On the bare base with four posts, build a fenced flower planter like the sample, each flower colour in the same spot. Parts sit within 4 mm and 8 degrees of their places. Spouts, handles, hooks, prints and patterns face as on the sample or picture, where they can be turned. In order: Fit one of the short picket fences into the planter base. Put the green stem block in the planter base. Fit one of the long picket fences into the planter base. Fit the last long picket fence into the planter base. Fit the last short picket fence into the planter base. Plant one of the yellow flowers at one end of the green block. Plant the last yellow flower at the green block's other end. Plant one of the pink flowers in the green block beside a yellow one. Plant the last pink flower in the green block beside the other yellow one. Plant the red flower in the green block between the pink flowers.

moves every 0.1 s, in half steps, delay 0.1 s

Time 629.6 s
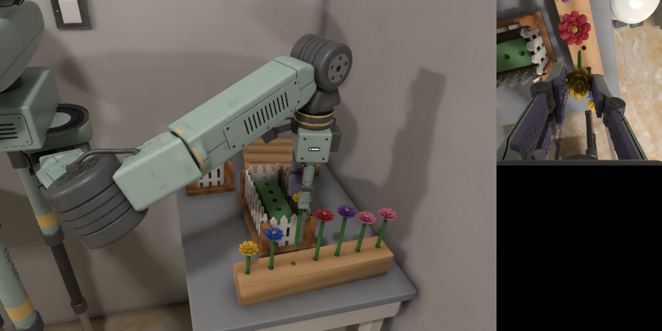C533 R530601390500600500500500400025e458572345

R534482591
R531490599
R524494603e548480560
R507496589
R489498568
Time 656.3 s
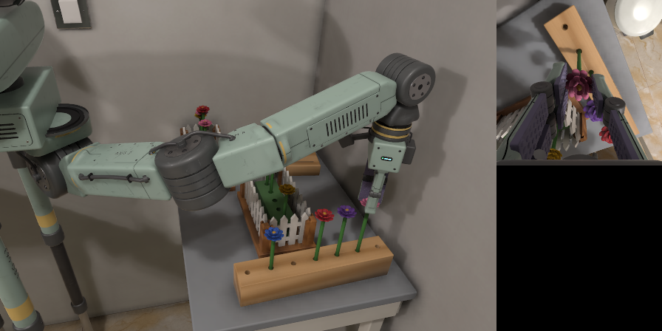C533 R565606395500600500475500403025e484575371

R484450518
R474460531
R458468549
R447474568
R438482582
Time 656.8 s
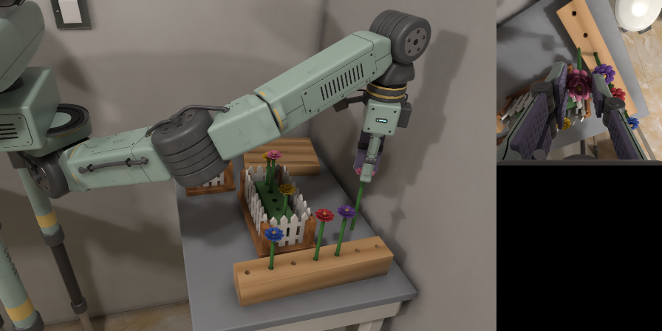C533 R558594403500600499475500403025e481569371

R434490586
R428494583
R424496578
R427496566
R439498542e486488489
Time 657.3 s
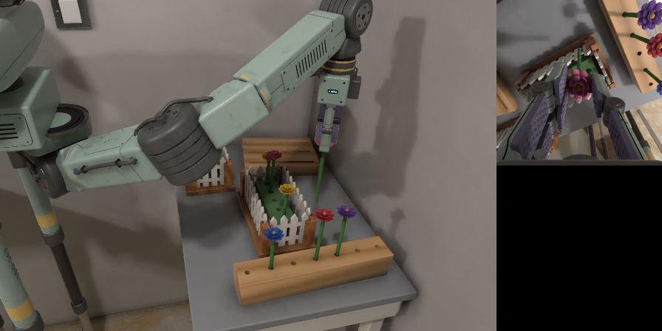C533 R539592425501600499475499403025e478567369

R458498523
R480500509
hold
hold
R500500500
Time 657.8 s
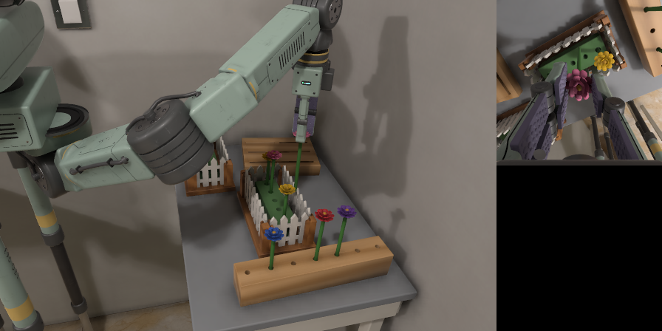C533 R533592428500600500475500403025e476566367

R489508498
R473522495
R460536492501500503500
R461540490
R472542492
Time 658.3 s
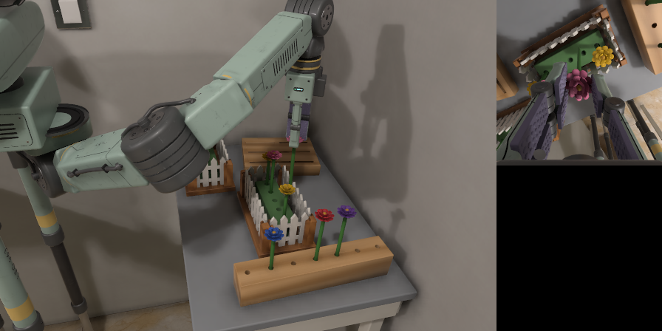C533 R527598427499600500475500403025e473568361

R488536497
R496530500
R500526500
R500520500
R501514498
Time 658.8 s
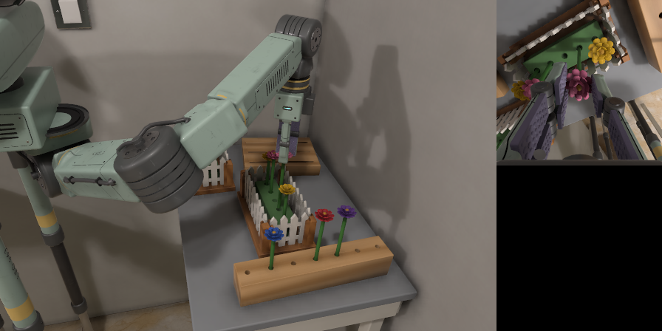C533 R525606426499600500475500403025e473572358

R499512497
R499520497
R501532498
R501544498
R501550498
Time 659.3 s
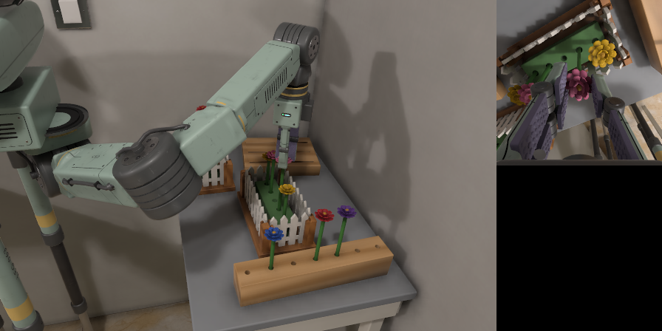C533 R525609426499600500475500403025e473574357

R500550500
R500538500
R500528500
R501514498
R503506499
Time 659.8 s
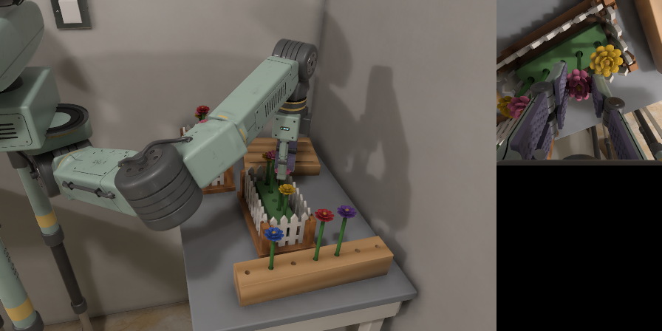C533 R525615426500600500475500403025e473577356

R503502499
hold
hold
R500500500500500500520
hold
